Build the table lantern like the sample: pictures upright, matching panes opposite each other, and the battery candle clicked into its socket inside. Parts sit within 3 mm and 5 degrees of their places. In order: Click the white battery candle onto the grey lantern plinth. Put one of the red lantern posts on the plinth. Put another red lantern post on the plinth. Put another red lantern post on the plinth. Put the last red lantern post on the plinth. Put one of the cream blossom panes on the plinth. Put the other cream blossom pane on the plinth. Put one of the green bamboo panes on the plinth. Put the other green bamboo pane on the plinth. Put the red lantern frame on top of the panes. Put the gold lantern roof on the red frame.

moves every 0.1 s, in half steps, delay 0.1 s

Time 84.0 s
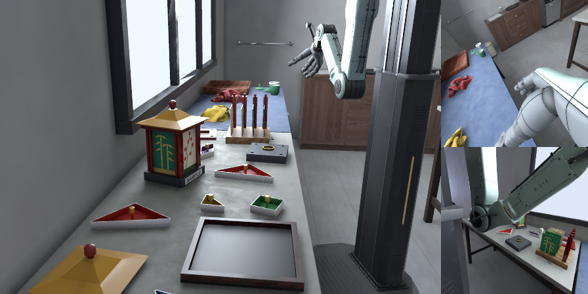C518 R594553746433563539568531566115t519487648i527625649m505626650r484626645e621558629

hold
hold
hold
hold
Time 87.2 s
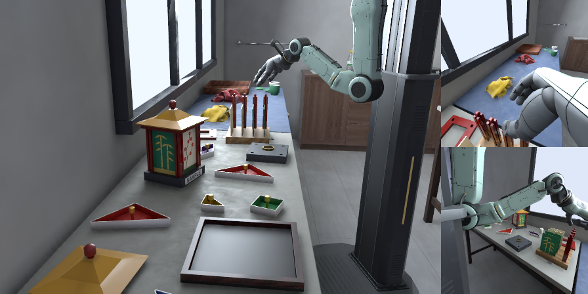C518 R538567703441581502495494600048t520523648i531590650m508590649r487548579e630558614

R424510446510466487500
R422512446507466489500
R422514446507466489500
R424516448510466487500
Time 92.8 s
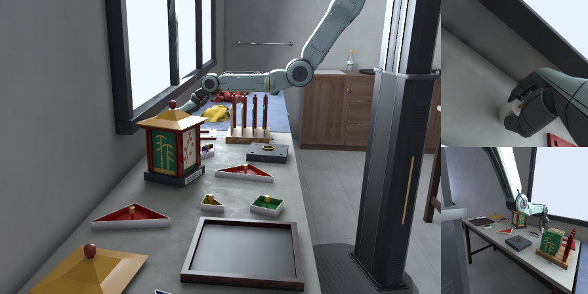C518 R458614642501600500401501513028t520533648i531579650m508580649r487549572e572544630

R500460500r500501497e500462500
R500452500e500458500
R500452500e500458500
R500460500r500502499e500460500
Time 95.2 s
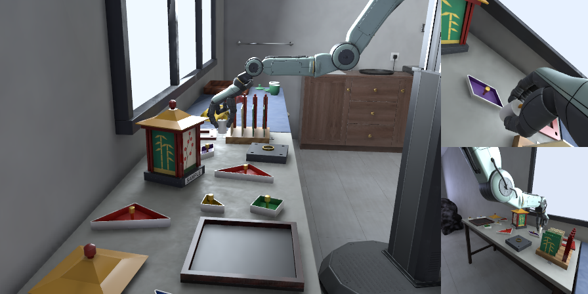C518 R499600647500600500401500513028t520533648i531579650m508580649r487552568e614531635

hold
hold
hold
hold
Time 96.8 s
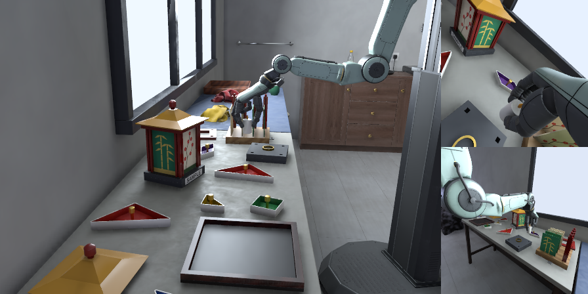C518 R527595632499600500400499503027t520533648i531579650m508580649r487552568e641542630

R578524456500492498500
R563534466498492498500
R546538476498494500500
R526538487498496500500t501514497i498492498m500493498r499500499
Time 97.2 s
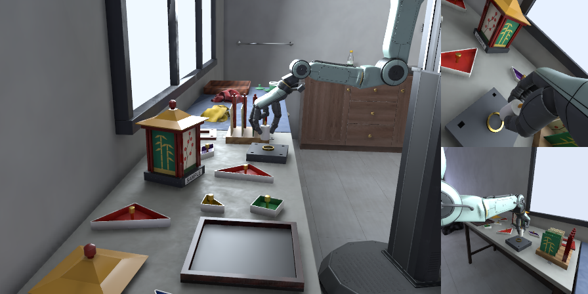C518 R543601623500600500400500498027t520533648i531579650m508580649r487552568e658544628

R509530495t501511497i498493498m500494498
R500516500
Rt501512497
Ri499494498
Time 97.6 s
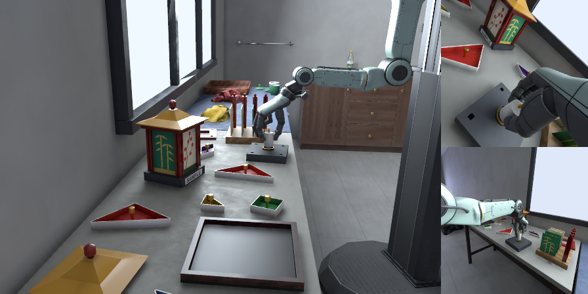C518 R545606622500600500400500496028t520532648i530579650m508580649r486552567e661544628

hold
hold
R500500498504500502500
R502502498505500505500
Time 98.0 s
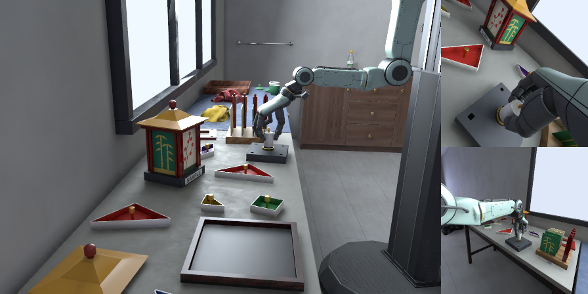C518 R545606622499600501400499496028t520532648i530579650m508580649r486552567e662544628

R502506498504500502500
R502508498502500500500
R500510500
R500510502
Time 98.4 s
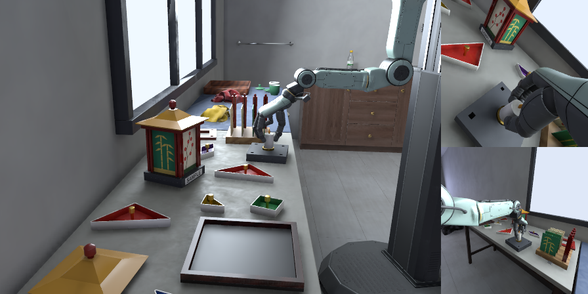C518 R545607622498600503400498496028t520532648i530579650m508580649r486552567e662544628

R500508500
hold
hold
hold
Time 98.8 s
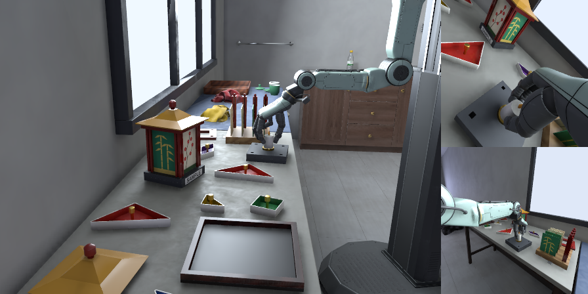C518 R545609622498600503400498496028t520532648i530579650m508580649r486552567e662544628

R502506500t501519495i499490498m500491497r500500501
R502514500t501523493i499488497m500489496
R502518500t502525493i499487497
R502524500t503528491i498486496m499487495
R502532500t503532489i498485495m499485494
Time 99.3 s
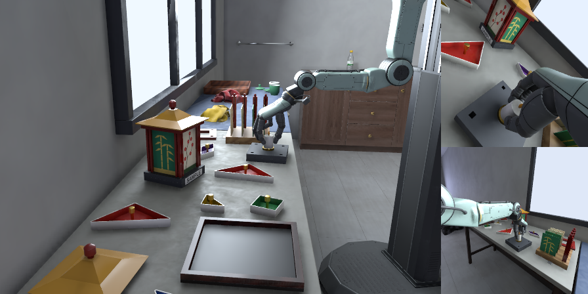C518 R545609622497600503400497497027t520533648i531578650m508579648r486552568e662544628

R502536500t504534488i498484495m499485495
R502536500
Rr500500499
hold
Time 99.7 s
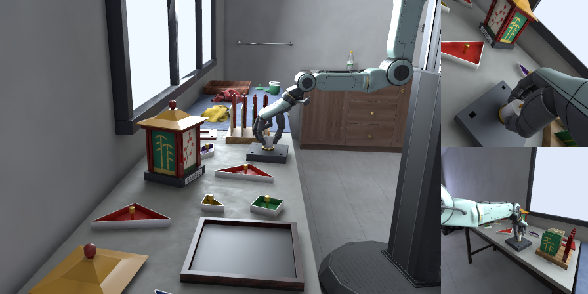C518 R545610622497600503400497497026t519533648i531577649m508579648r486552568e661544628

hold
R502524500
R502514500
R502504500
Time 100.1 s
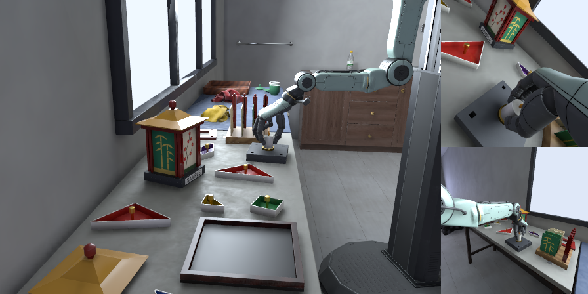C518 R545610622497600503400497497026t519533648i531577649m508579648r486552567e662544628

R502496500
R502494500
Rt503530489i497485495m500486495
Rt503531489i497484495
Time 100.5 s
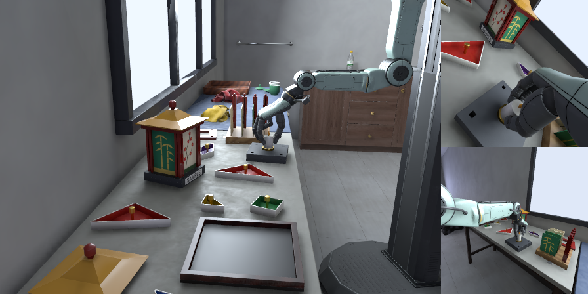C518 R545609622498600503400498497026t520534648i531578650m508580649r486552567e662544628

Rt503533488m499484494
Rt502525492i498487496m499488496
Rt501509498i499496499m500496499
Rt500499500i500501500m501500500
Rm501501500
hold
Rt500500499i500500499m500501500
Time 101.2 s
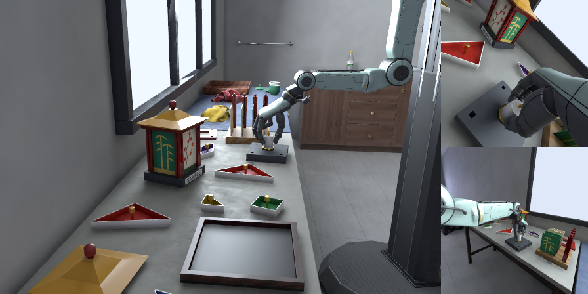C518 R545609622498600503400498496030t519532648i531580650m508582650r486552567e662544628

Rt500497500i500502500m500502500
Rt500492500i500507500m500507500r500499504
Rt500490501i499510500m500510500r501497507
Rt500492500r501497508
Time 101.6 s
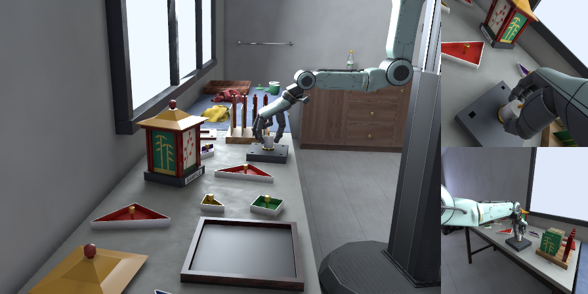C518 R545609622498600503400498497044t519525648i531587650m508589650r486550571e662544628

Rm500503500r500499507
Rr500500505
R500498500m500499500r500500504
R500480500
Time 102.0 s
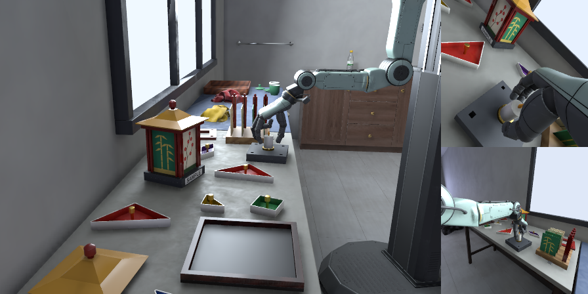C518 R545609622498600503400498496052t519521648i530591650m508592650r486549578e662544628

R500460500
R500444500
R500436502
R495434509
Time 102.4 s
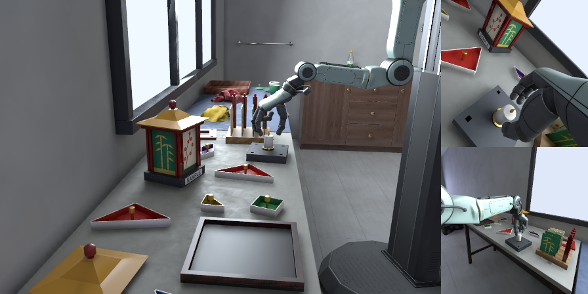C518 R545597623498600503400498497052t519521648i530591650m508592650r487548580e663544628

R491436519
R491448525
R490460527
R494480515
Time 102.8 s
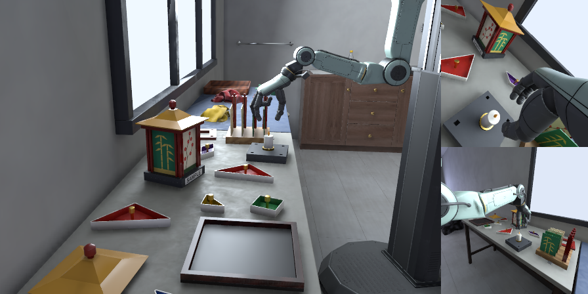C518 R544586627498600503400498496052t519521648i530591650m508592650r487548580e660544628

R498494504
hold
hold
Rt500499501i500502501m500499500
Rt500492502i498510502m499489496
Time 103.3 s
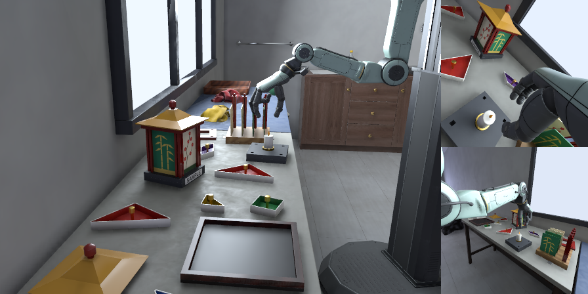C518 R543584628498600503400498496052t519521648i530591650m508592650r487548580e659544628

Rt500480502i494522502m498470476
Rt500473499i491525499m499464452
Rt501476497i493521496m501476454
Rt500486497i495511496m501492472
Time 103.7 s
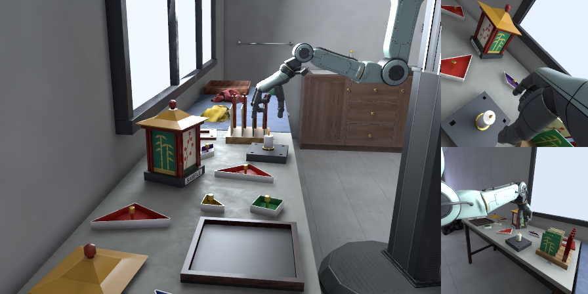C518 R543584628498600503400498496067t519501650i525614652m506560623r487548580e659544628

Ri498505498m501499487
Rm500500493
Rt500499500
Rm500500498
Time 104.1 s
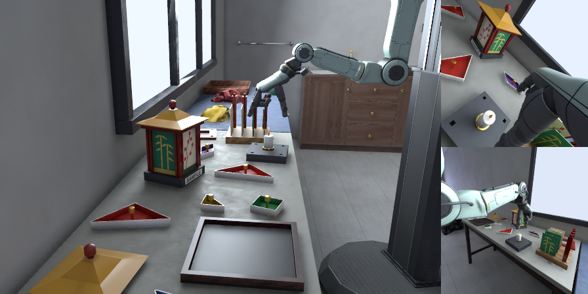C518 R543584628498600503400498497082t519488647i520625648m508552592r487548580e659544628

hold
R498498504500498500500t500506502i499492502
R492494517504490502500t500510501i499489502
R484488532505482505500t500511501i500487501
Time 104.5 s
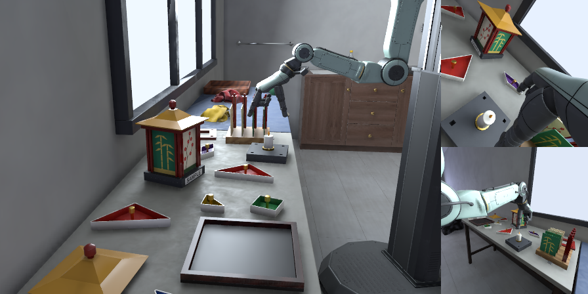C518 R543584628498600503400498496081t519488648i520623649m508552590r487548580e658544628

R476484545505476505500t500510500i500489500
R471480555507470505500t500509500i500490500
R470480559509468507500t500510500i500490500
R470482559507468507500t500511500i500490500
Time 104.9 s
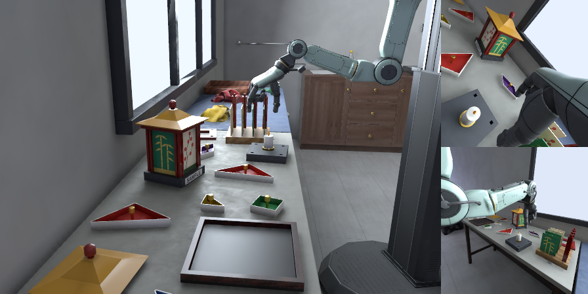C518 R538581638493600507403495477058t519502649i519607650m508552590r487548580e652544630

R472482557507468507500t500510500i500490500
R472480557509470507500t500510500i500490500
R470480559509470507500t500509500i500489500
R470482559509468507500t500510500i500489500
